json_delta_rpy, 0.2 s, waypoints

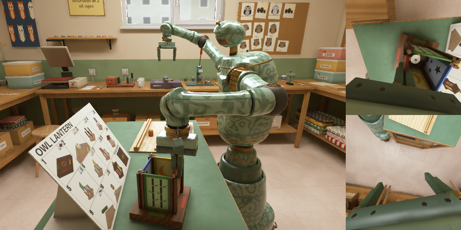R 504 -341 396, 1 2 -100, 82 57 2, 110. L 337 659 128, 0 1 -100, 99 -12 0, 3. Base. Camera 289 1186 481, 11 -94 -31, -99 -11 0

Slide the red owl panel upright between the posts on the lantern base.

{"right": {"position": {"x": 0.3, "y": -0.1, "z": -0.2}}, "left": {"position": {"x": 0.4, "y": 0.3, "z": -11.1}, "rotation": {"roll": 0.1, "pitch": -0.1, "yaw": 0.0}, "grip": 0.00}, "base": {"forward": 0.1, "left": 0.0, "turn_left": 0.0}}
